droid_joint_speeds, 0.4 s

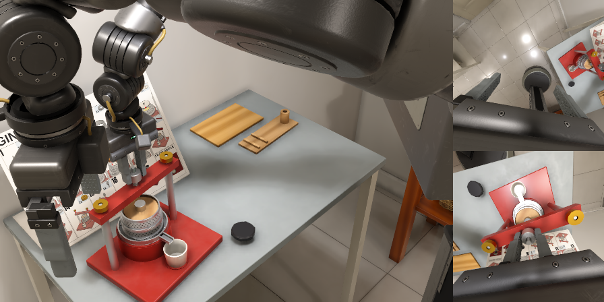R joints 96 7 -132 76 -51 15 -154, 591 -141 228, 0 0 -100, 70 71 0, 27. L joints 131 29 -127 95 -73 34 150, 547 283 518, 0 0 -100, 0 -100 0, 110. Torso joints 936. Base. Camera 375 672 909, 2 -79 -61, -100 -1 -2

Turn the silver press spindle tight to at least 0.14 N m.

[-0.12, 0.07, 0.28, -0.07, -0.27, -0.13, 1.11, 0.84, 0.00, 0.00, 0.00, 0.00, 0.00, 0.00, 0.00, 0.00, 0.000, 0.000, 0.000, 0.000]
